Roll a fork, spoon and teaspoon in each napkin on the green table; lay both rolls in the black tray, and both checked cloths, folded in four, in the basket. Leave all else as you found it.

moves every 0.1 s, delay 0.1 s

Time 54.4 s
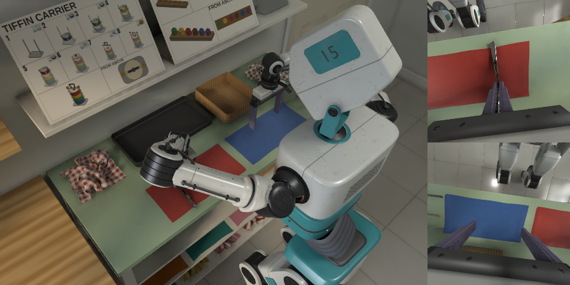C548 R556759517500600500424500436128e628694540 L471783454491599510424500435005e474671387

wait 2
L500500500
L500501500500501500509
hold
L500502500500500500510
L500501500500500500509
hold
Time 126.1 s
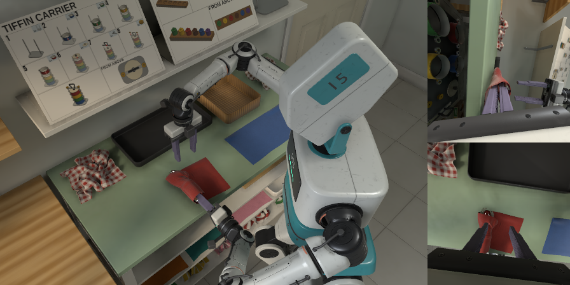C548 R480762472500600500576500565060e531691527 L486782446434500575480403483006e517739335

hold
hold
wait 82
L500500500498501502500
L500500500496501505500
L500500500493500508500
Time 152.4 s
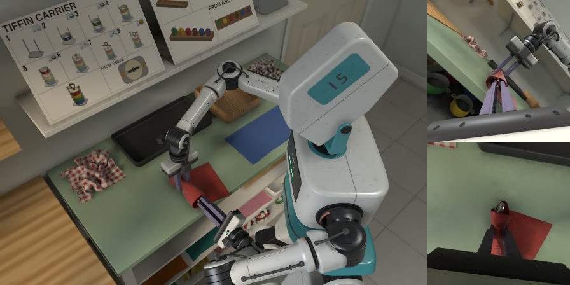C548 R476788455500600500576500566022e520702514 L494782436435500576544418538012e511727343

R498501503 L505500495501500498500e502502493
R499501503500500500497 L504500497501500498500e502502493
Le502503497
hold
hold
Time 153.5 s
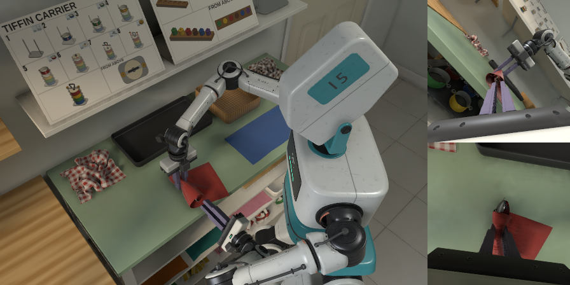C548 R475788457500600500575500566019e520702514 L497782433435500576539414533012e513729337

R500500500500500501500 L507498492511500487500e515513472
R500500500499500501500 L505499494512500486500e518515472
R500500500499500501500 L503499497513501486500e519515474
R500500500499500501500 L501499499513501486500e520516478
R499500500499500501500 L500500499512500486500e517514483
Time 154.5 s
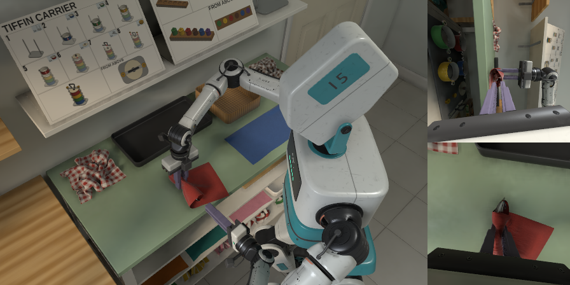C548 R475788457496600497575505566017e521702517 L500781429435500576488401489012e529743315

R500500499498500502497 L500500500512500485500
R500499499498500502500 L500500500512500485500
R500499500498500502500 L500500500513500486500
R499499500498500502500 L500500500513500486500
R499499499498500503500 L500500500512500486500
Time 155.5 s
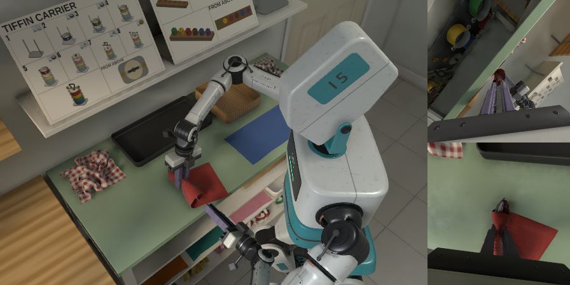C548 R475787456488599490575516565016e525702523 L500781429435500576441437449012e533745313

R499498500497500503500 L500500500512500486500
R500499500498500502500 L501500500512500486500
R500499499498500502500 L500499500512500486500
R499499500498500503500 L500499500512500486500e500499499
R499498500498500503500 L500500500513500485500
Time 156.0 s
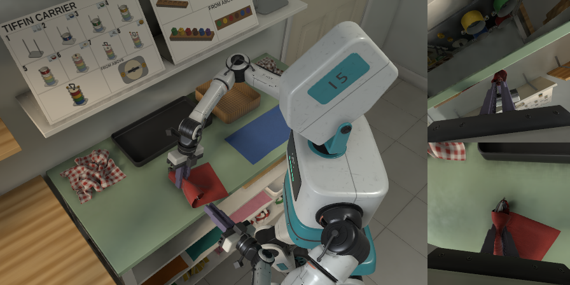C548 R475786456483597485574522564016e528703526 L500781429435500576428469438012e535747312

R500498500497500503500 L500500500513500486500
R500499500497500503500 L500500500512500486500
R500499500498500502500 L500500500512501486500
R500498499498500502500 L500500500512500486500
R500498499498500503500 L500500499512500486500
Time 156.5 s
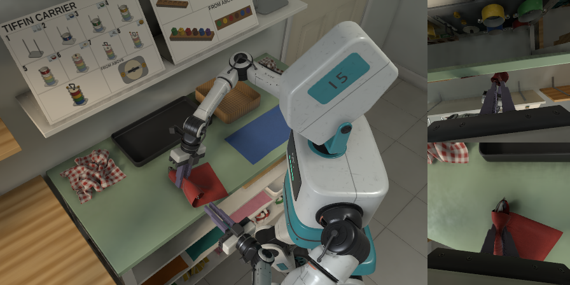C548 R474786456478596481572529563016e531704529 L500780429435500576424505435012e536747311

R500498500498500503500 L500499500513500485500
R500499500498500502500 L500500500513500485500e501501499
R499499500497500502497 L500500500512500486500
R499499500497500503500 L500499500512500486500
R500499500498500503500 L500499500512500486500
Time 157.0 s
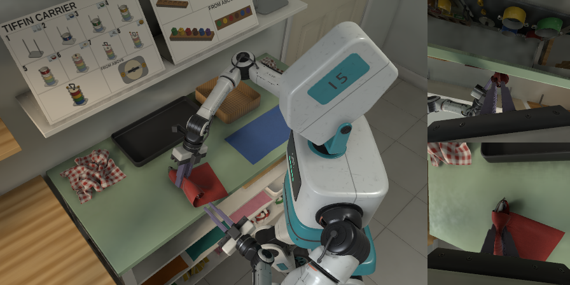C548 R474785456474594477571535561016e534704532 L500780429435500576431540440012e538748310

R500499500498500503500 L500500500513500486500
R500499500498500503500 L501500500513500486500
R500498500498500502500 L501500500512500486500
R500498499498500502500 L500499500512500486500e500500500
R500499500498500503500 L500500500512500486504
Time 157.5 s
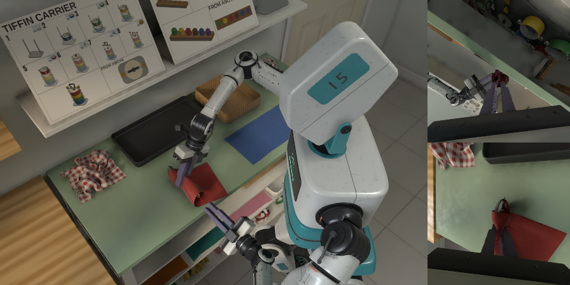C548 R474785456469591473569541560014e536705534 L500780429435500576446570454012e540750310

R500499500497500503500 L500500500512500486500
R500498500497500503500 L500499500513500486507
R500498500498500502500 L500499500513500486500
R500499499498500502500 L500500500512500486510
R499499500498500503500 L500500500512500486500
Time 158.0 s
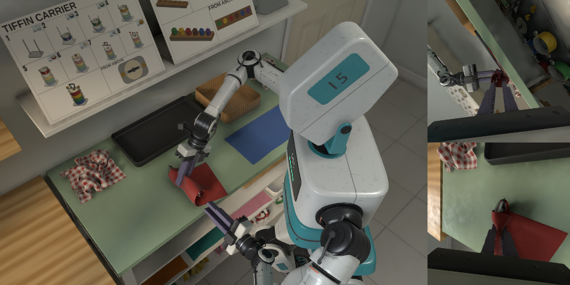C548 R474784456464588469567547557014e540706537 L500780429435500576469591473019e541751309

R500499500498500503500 L500500500512500485503
R500499500498500503500 L500500500512500486500e500499499
R500499499497500503500 L500500500513500486503
L500499500513500486500
R500499500498500502500 L500500500512500486504
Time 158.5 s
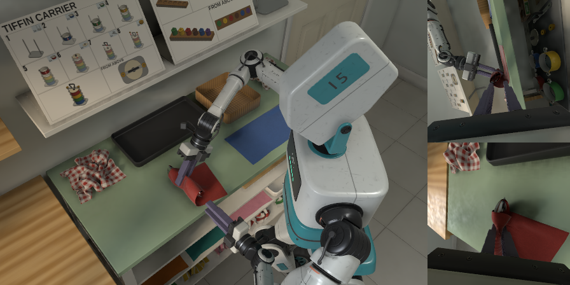C548 R474784455459585465564553555014e542708539 L500780429435500576495600496028e542751309

R499498500498500503500 L500500500512500486500
R500499500498500503500 L500500500513500486504
R500499500497500503500 L500499500513500486500
R500499500497500503500 L500499500512500486504
R499499500498500503500 L500499500512500486500
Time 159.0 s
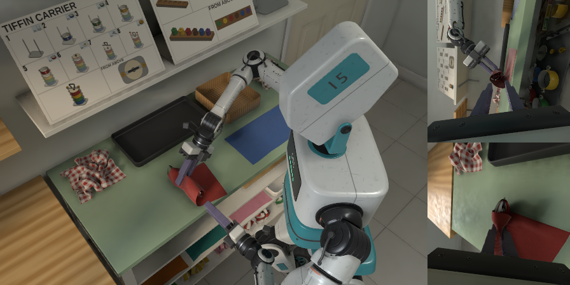C548 R474783455456581462561559553014e545709541 L500780429435500576523595520036e544752308

R499499500498500502500 L500500500512500486503e500500499
R500499499498500502500 L501500500513500486500
R500499499498500503500 L500499500513500486504
R500499500498500503500 L500500500512500485500
R500499500497500503500 L500500500512500485504
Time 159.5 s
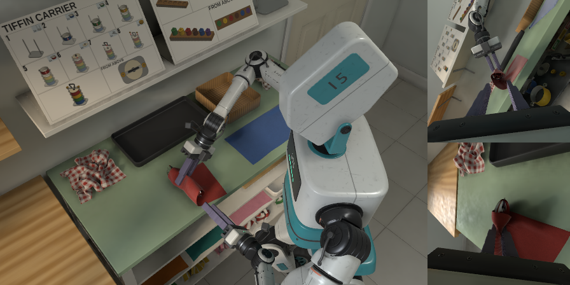C548 R473783455452577459558564550014e548710542 L500780429435500576547578541047e545753308

R499499500497500503500 L500500500512500486500
R500499500498500503500 L500500500512500486504
R500499500498500502500 L500500500513500486500e501500500
R500499499498500502500 L500499500513500486504
R499500500498500502500 L500499500512500486500
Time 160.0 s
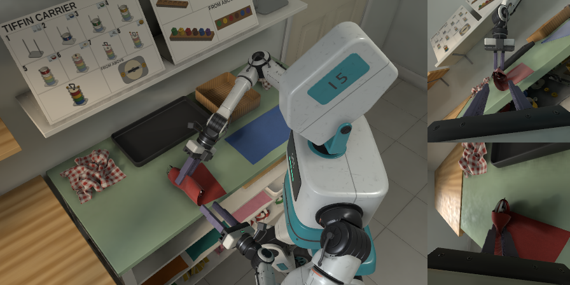C548 R473782455448573455555569547014e551712544 L500780429435500576565551556055e547754308

R500500500498500502500 L500500500512500486503
R500499500498500502500 L500500500512500486500
R500499500499500502500 L500500500512500486504
R500500500499500502500 L500499500513500486500
R500500499499500502500 L500499500513500486503
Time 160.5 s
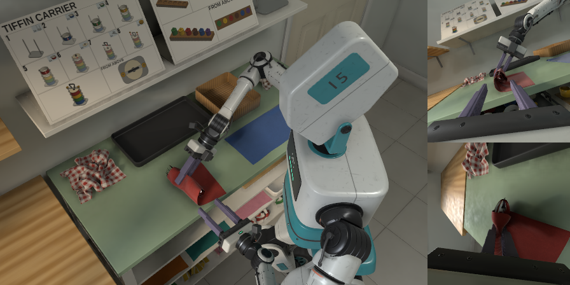C548 R473782455445569453552572545014e553713545 L500779429435500576575517564066e548755307

R500499500499500502500 L500500499512500486500e500500499
R500499500498500502500 L500500499512500486504
L500500500512500486500
R500499500499500501497 L500500501512500486503
L500500500513500485500
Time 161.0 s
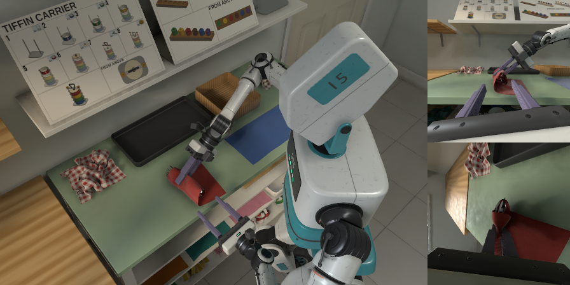C548 R473782455443566451550575543014e554714545 L500779429435500576575481564073e550755307

L500500500512500486500
L500499500507500492500
hold
hold
hold
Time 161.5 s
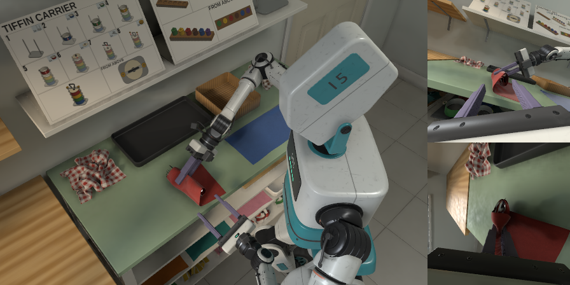C548 R473782455443566451550575543013e555714545 L500779429435500576569457559076e551756307

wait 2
R500500500499500501500 L500500500504500495503
L500500500509500490504
L500500500508500491500
L500500500505500494500
hold
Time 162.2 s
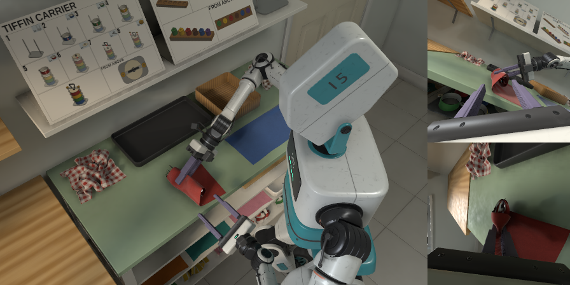C548 R473782455442565450549576542013e555715546 L500779429435500576563444554080e552757307

hold
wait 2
L499498501500499498500e497499501
L498495502501497496505e496500503
L497491503501495494500
L496489504500494492508
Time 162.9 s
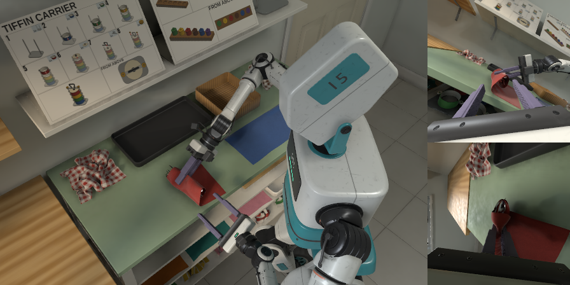C548 R473782455442565450549576542013e555715546 L500778430433502575559441554080e551757307

L495489506500494492500
L494491507501495493500
L492496508501497495500
L490499509501499497500
L488500510501499498500
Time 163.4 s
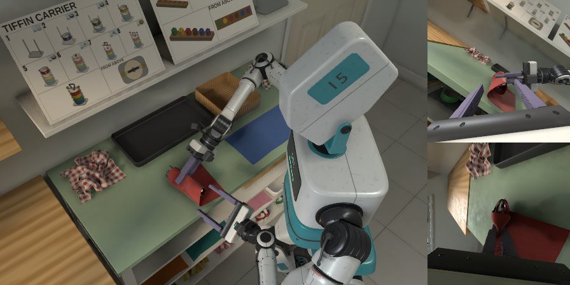C548 R473782455442565450549576542013e555715546 L496773433428510568546433559088e547758312

L488501510
L488502510500499499500
L488502510501499498500
L488501510
L490502510501500499494
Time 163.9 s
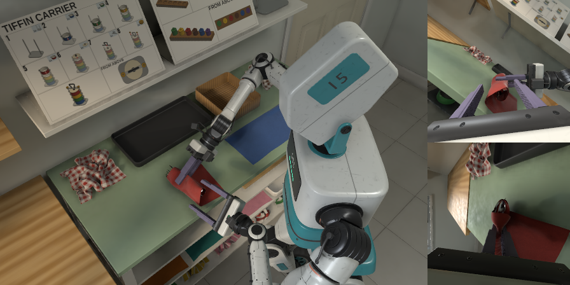C548 R473782455442565450549576542013e555715546 L490774439427512567542431558088e543760319

L494503508502499498500
L498503507503499496486
L502503505504499496500e499502505
L504503505505499496491e501503504
L505503504505499496500e504505504
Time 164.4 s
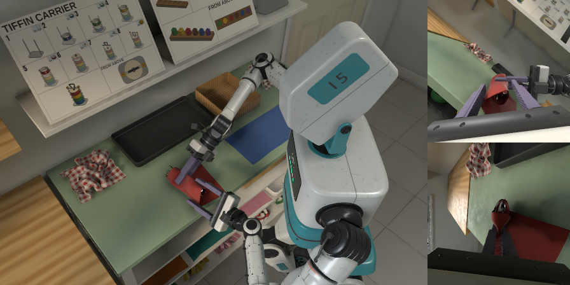C548 R473782455442565450549576542013e555715546 L487775443426512567538426555074e542762323

L505503504504500496497e505506503
L504502503503500497500
L503502502502500497500
hold
L500500501501500500500
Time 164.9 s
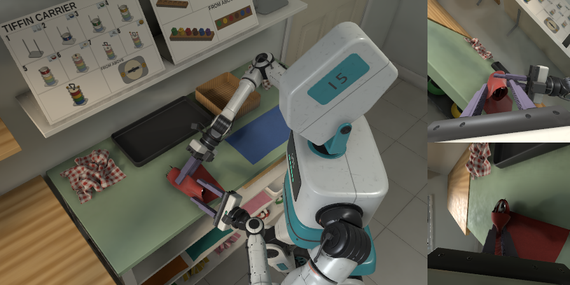C548 R473782455442565450549576542013e555715546 L489777445427513567532420550062e544764325

hold
hold
L499500501500500500496
L498501502500500500488
L497501503
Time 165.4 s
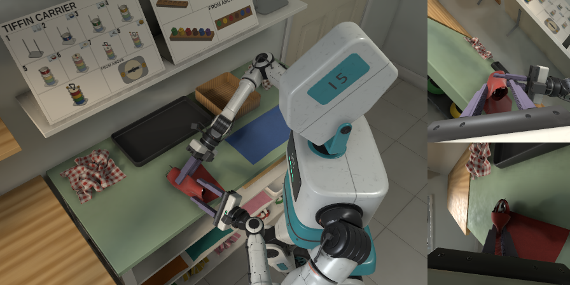C548 R473782455442565450549576542013e555715546 L489777446427512567532419550062e544765325

L497500502
hold
hold
L500500500500500500492
hold
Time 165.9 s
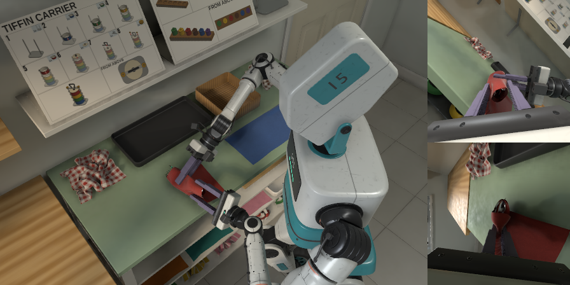C548 R473782455442565450549576542013e555715546 L488777446427512567532419550042e543765326

L500500500500500500490
L500500500500500500490
hold
hold
L500500500500500500491
hold
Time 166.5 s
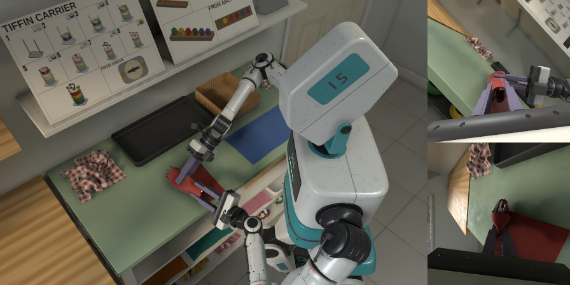C548 R473782455442565450549576542013e555715546 L488777446427512567532420550032e543765326

L500500500500500500493
hold
L501500500500500500491
L501500500500500500491
L501499501500500500495
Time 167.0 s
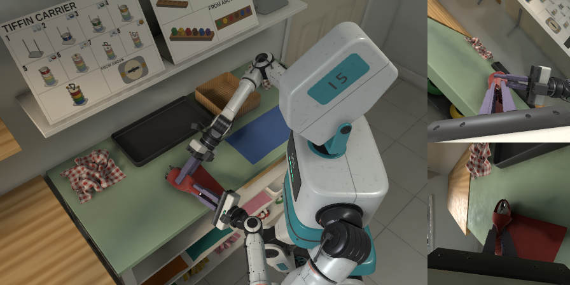C548 R473782455442565450549576542013e555715546 L488777446427512567532420550014e543765326

hold
hold
hold
L500499500500500500490
hold
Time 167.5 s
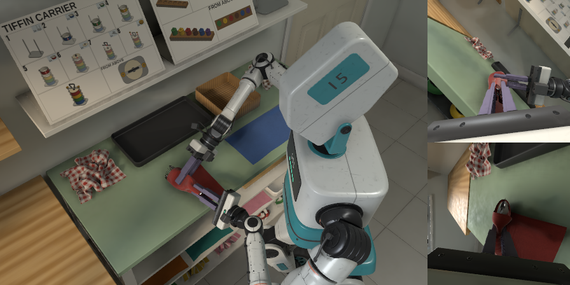C548 R473782455442565450549576542013e555715546 L488777446426513566532420550015e543765326

hold
L500500500501501501500
hold
hold
hold
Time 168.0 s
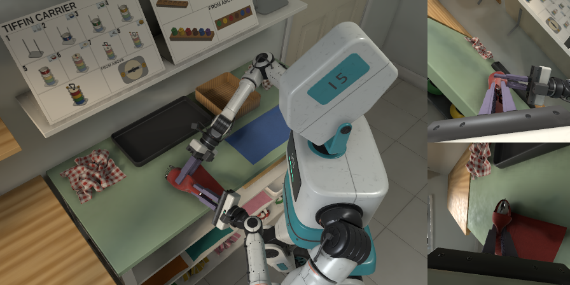C548 R473782455442565450549576542013e555715546 L488777446427512567532420550014e543765326

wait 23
R499500500500500500513
hold
hold
L501499501
hold
hold
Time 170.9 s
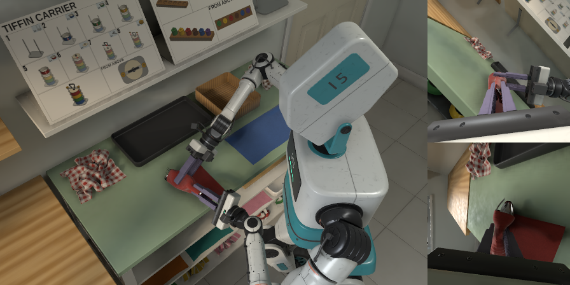C548 R473782455442565450549576542026e555715546 L488777446427512567532420550014e543765326

hold
hold
hold
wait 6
R502498501
R504496503
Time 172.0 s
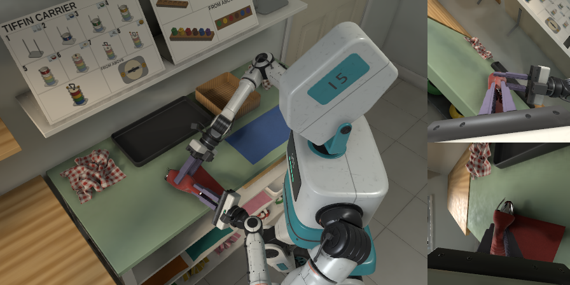C548 R473782455442565450549576542026e555715546 L488777446427512567532420550014e543765326

R507492506 L500500500500500501500
R509489508 L500501500500501501500
R511487509e514490506 L500501500500501501500
R511487509500500500504e516490507 L499501499500501501500
R510488510501500499500e513489505 L500501499500501502500
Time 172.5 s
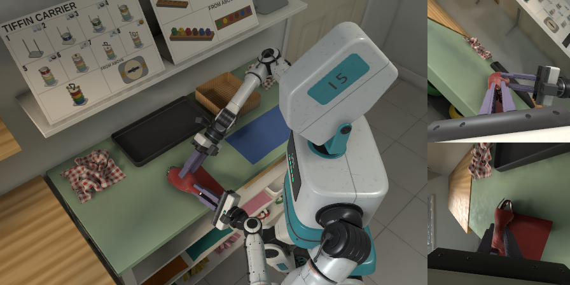C548 R478777459442565450549576542026e560712548 L488777446427511568534420549014e544765326

R508489509503500496508e509491504 L500501500500501502500
R505491508506500493500e499493500 L500501500501502502500
R504494507509500490506e489491497 L500501500501502502500
R502495506511500488500e480490494 L500501500501502502500
R502495506512500486505e475487490 L500501500501501503500
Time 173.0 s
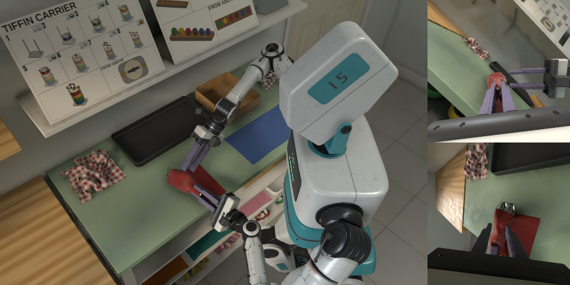C548 R481772463451576458558565550040e562707549 L488778446429508570538421548014e545765325

R502495507512500486500 L499501500500501503500
R502494507512500486506 L499500500500502502500
R502493506512500486500 L499500500501502502500
R502493506512500486505 L500501500501501502500
R502493507512500487500 L500501499500501502500
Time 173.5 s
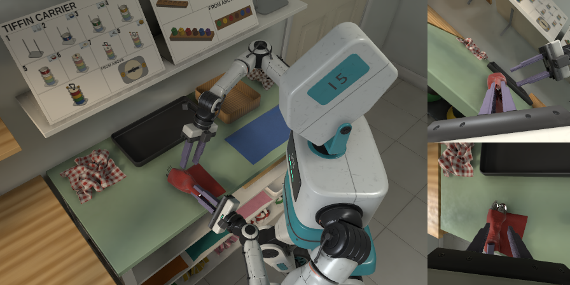C548 R482769467474594477571535561056e548700542 L488779446431504572543422546014e545765324

R502493507512500487505 L500500500500501502500
R502493507511500487500
R502493506510500488500 L500500500501501501500
R502495505508500492500
R501496503505500495500
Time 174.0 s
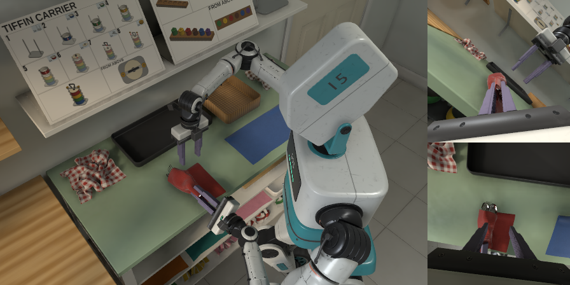C548 R484765471497600497576504565061e534693531 L488779446432502573546423545014e546766324

hold
hold
hold
L500500500
hold
hold
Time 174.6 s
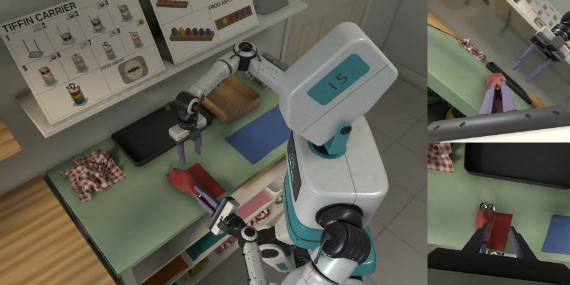C548 R484764471500600500576500565061e532692529 L488779446432502573546423545014e546766323

hold
hold
hold
hold
hold
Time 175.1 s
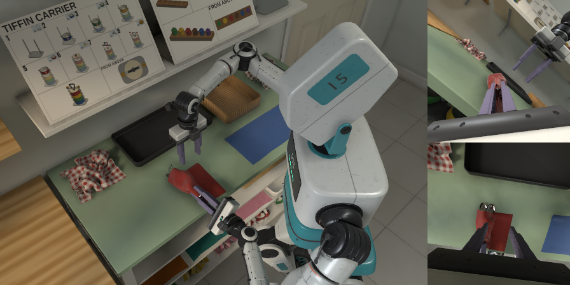C548 R484764471500600500576500565061e532692529 L488779446432502573546423545014e546766323

hold
hold
hold
hold
hold
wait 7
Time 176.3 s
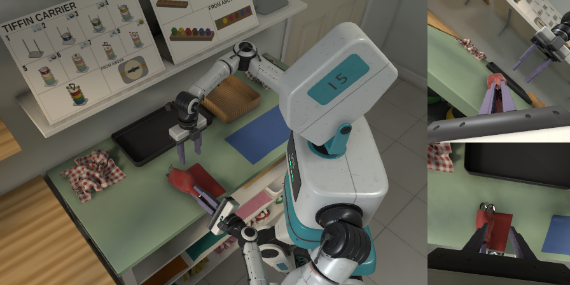C548 R484764471500600500576500565061e532692529 L488779446432502573546423545014e546766323

hold
hold
hold
hold
hold
hold
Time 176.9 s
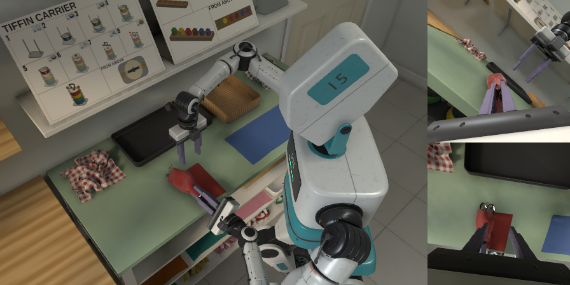C548 R484764471500600500576500565061e532692529 L488779446432502573546423545014e546766323

hold
hold
hold
hold
hold
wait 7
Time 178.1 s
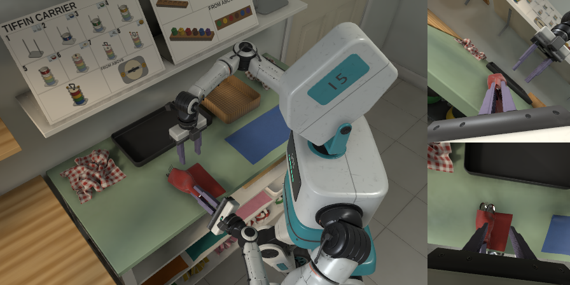C548 R484764471500600500576500565061e532692529 L488779446432502573546423545014e546766323

hold
hold
hold
hold
hold
